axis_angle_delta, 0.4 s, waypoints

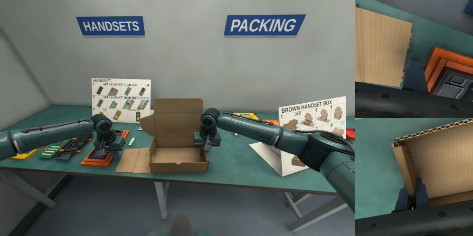R 492 -111 43, 1 1 -100, -4 100 1, 9. L 475 311 18, 1 1 -100, -4 100 1, 0. Base. Camera 117 3 503, 82 2 -57, 3 -100 0

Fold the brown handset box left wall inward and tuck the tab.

right position: 0.0 -0.2 -0.4; rotation: -0.12 0.89 -0.43 1.2; gripper: 0.0
left position: -0.1 -0.3 -0.9
base: 0.0 0.0 0.0
